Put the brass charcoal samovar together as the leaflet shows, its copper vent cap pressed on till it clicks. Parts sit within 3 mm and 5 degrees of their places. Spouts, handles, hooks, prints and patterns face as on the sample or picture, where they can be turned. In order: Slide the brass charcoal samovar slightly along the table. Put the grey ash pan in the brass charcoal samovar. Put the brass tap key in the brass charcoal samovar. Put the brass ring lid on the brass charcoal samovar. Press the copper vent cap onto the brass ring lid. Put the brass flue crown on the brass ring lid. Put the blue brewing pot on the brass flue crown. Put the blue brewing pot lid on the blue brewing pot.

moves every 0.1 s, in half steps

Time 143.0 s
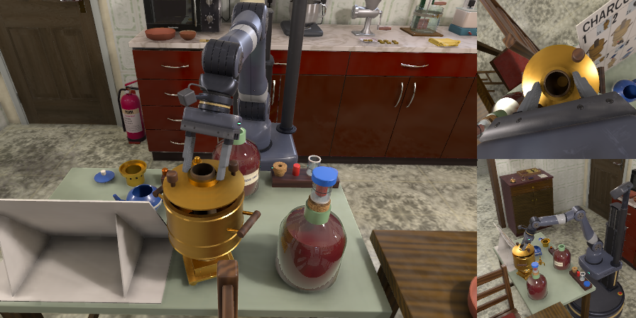C534 R486597385484588456405500533065e510543494

R498526502
R498516502500500500500
R500508502
hold
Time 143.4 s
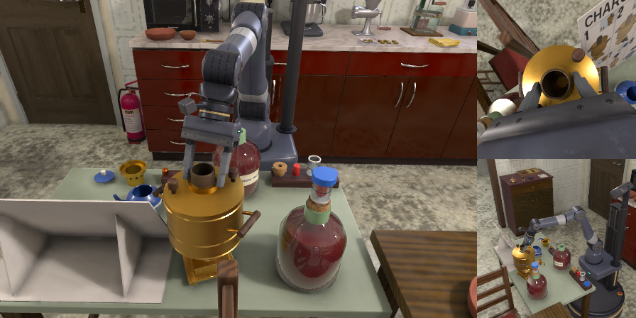C534 R486602385485588455405500532065e510543494

hold
R500500500500500500513
hold
hold
R498498502
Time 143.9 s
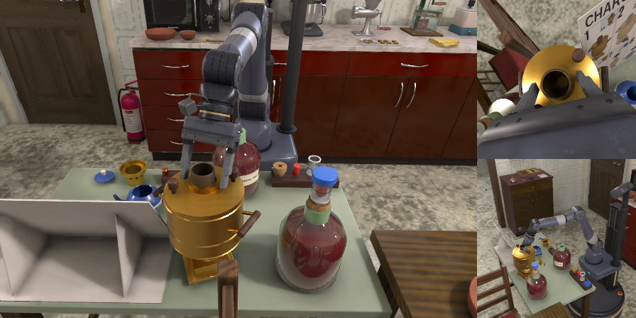C534 R486602384485588455405500532078e510543494

hold
hold
R500498502
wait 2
R500486504
R501470508
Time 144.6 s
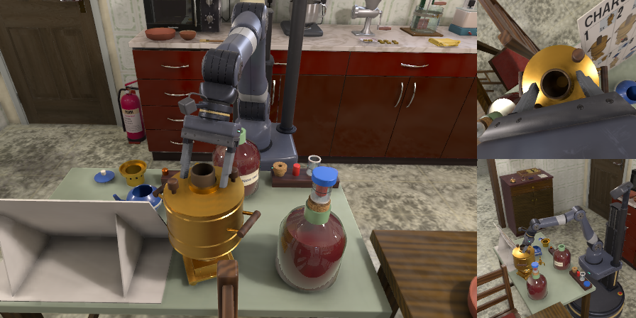C534 R486601385484588455405500532078e510543495

R499462528502502500500
R498462551504506498500
R495476577508508497500
R491498596510510497500
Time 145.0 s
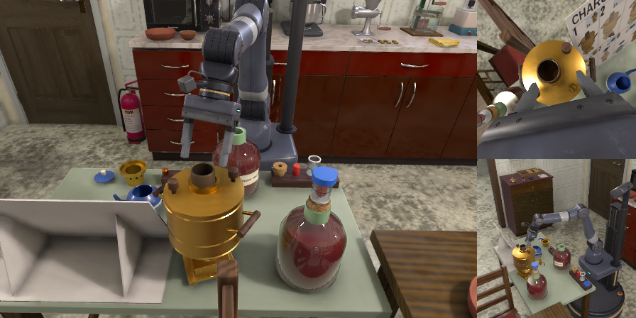C534 R486594395484590459407500535078e511539503

R480520601509512495500
R471536596511512495460
R464548589513512494500
R459554583511512495500
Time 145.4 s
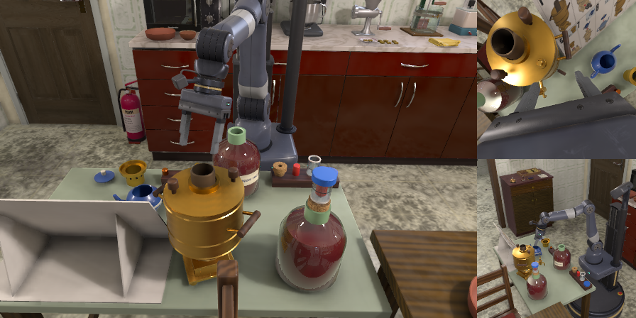C534 R479601416484593467410500544069e512535516

R457558578511512495500
R455560576511512493500
R452562574511512493500
R452562570509512495500
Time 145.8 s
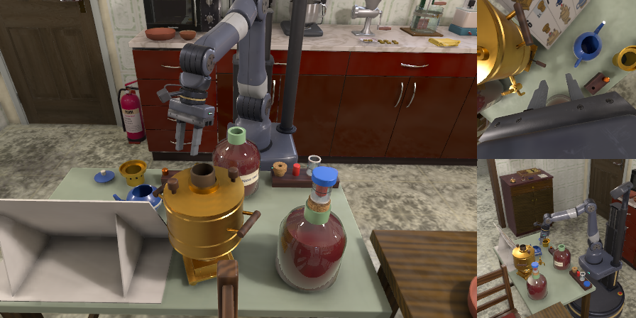C534 R470613431486596475414500551038e511534521

R454564570509512495500
R454564570511512495500
R454564570511512493500
R452564570509512493500
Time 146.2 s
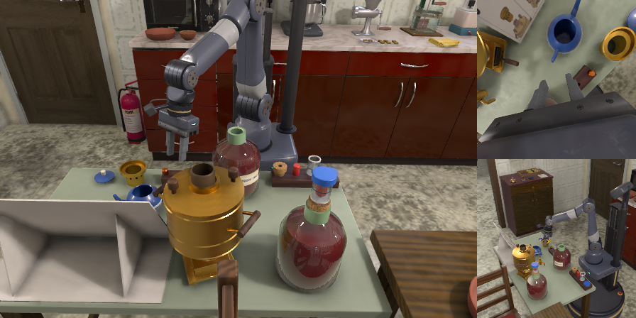C534 R458629448489598485420500559038e507535520

R454562570509512493500
R456562568509510493500
R457556563507510495500
R462550557507510495500
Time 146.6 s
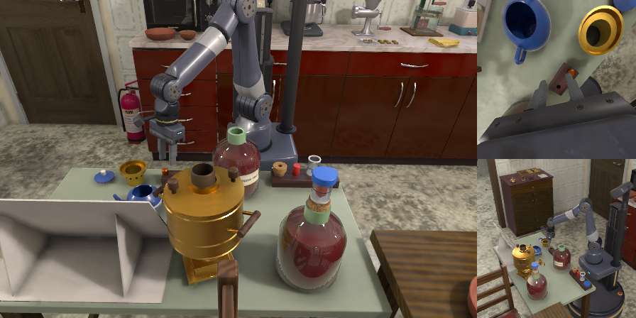C534 R448642463494599492425501566038e500536518

R472536539506506497500
R483522524504504498500
R493510513
hold
